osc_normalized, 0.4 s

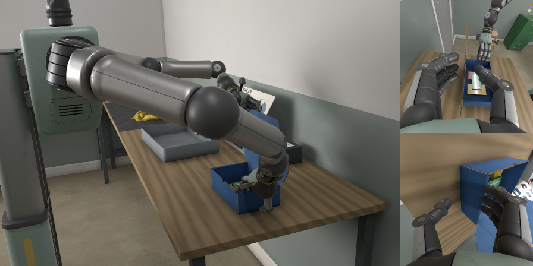R 556 -169 888, 14 64 -76, -10 77 63, 58, tips 0 -39 145, 23 40 146, 0 37 147, -23 37 147. L 661 79 1085, -1 -94 -35, -100 0 1, 30, tips 0 25 145, 23 -23 147, 0 -23 146, -23 -23 146. Base. Camera 58 -1114 1425, 31 91 -29, 94 -33 -5

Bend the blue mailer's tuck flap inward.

[0.001, -0.003, -0.001, 0.000, 0.000, 0.000, 0.13, 0.000, 0.000, 0.000, 0.000, -0.016, -0.005, 0.000, -0.002, -0.006, 0.000, 0.000, 0.000, -0.004, -0.078, -0.027, 0.000, 0.000, 0.000, 0.75, 0.000, -0.035, 0.000, 0.000, 0.037, 0.000, 0.000, 0.037, 0.000, 0.000, 0.037, 0.000, 0.000, 0.000, 0.000]
